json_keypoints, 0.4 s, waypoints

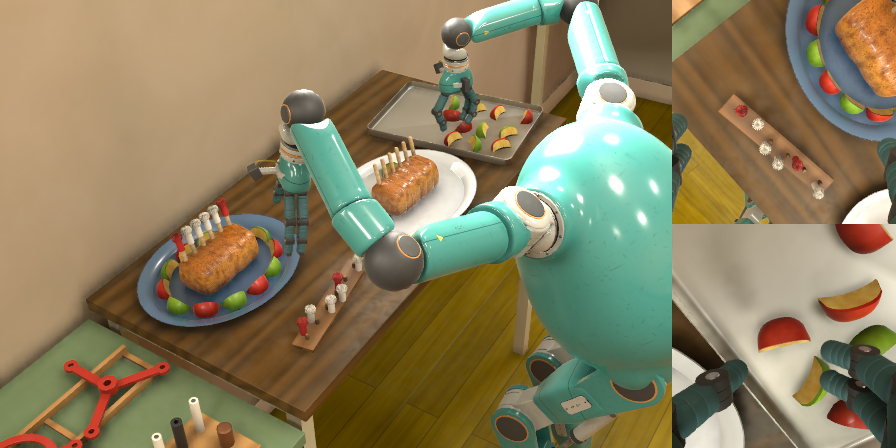R 468 -266 917, 0 0 -100, -41 -91 0, 50, tips 0 -34 145, 12 33 147, -12 33 147. L 438 450 1090, 18 11 -98, 75 -66 7, 126, tips 0 75 145, 12 -74 147, -12 -74 147. Base. Camera -394 1415 2048, 47 -64 -61, -83 -56 -6
{"right": {"points": [468.7, -265.7, 1036.8, 482.5, -233.8, 916.7, 454.0, -297.9, 916.9], "thumb": [0.0, -34.1, 145.4], "index": [11.5, 33.4, 146.8], "middle": [-11.5, 32.9, 146.6]}, "left": {"points": [415.7, 436.5, 1207.5, 492.7, 401.8, 1095.3, 382.8, 497.5, 1085.3], "thumb": [0.0, 75.1, 145.4], "index": [11.5, -74.0, 146.6], "middle": [-11.5, -74.0, 146.6]}, "base": [0.0, 0.0, 0.000]}

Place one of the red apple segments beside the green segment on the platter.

{"right": {"points": [467.8, -266.5, 995.6, 481.2, -234.1, 875.6, 453.4, -298.5, 875.6], "thumb": [0.0, -34.3, 145.4], "index": [11.5, 32.7, 146.1], "middle": [-11.5, 33.3, 146.6]}, "left": {"points": [415.3, 436.6, 1207.4, 492.4, 401.9, 1095.2, 382.5, 497.7, 1085.3]}, "base": [-0.1, -0.1, 0.000]}
